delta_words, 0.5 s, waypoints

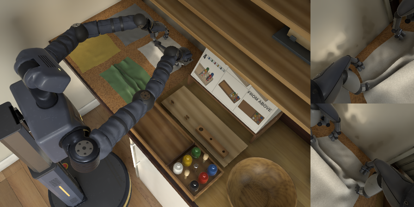R 139 1315 1028, 4 100 5, 64 -7 77, 43, tips 15 18 124, 24 76 125, 6 76 126, -10 40 66, -21 39 59. L 29 1315 1186, 6 100 3, -86 7 -50, 44, tips 15 -17 124, 24 -76 125, 7 -76 125, -10 -40 66, -21 -39 59. Base. Camera 1332, 0 87 50, 100 0 0

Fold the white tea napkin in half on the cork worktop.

R left 10 down 2 near 8 tipright 1 open 2t499498500i500500500m500500500r500500500l501500500 L left 12 down 2 near 10 tipaway 1 tipright 1 close 1t499500500i500500500m500500500r500500500l500500500 B500500500
